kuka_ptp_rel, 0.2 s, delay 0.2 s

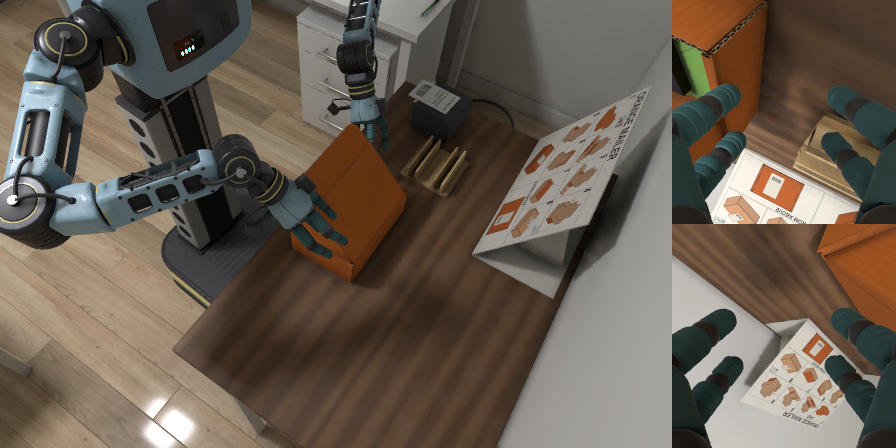R joints 64 56 -70 119 54 -61 -84, 538 -134 1019, 58 30 -76, -75 57 -34, 60, tips 18 -38 131, 19 38 131, -19 38 131, -19 -38 131. L joints 38 69 -71 130 35 -52 0, 426 179 878, 48 -25 -84, -23 89 -40, 54, tips 18 35 131, 19 -35 131, -19 -35 131, -19 35 131. Torso joints 744. Base. Camera 828 -501 1776, -32 43 -84, 79 62 1

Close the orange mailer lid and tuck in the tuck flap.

R: PTP_REL {A1 4.46, A2 -9.06, A3 -1.02, A4 -5.50, A5 4.11, A6 -7.59, A7 -3.25}
R: GRIP(60.0)
L: PTP_REL {A1 -0.89, A2 0.41, A3 -0.85, A4 -3.78, A5 8.50, A6 9.84, A7 -5.43}
L: GRIP(54.6)
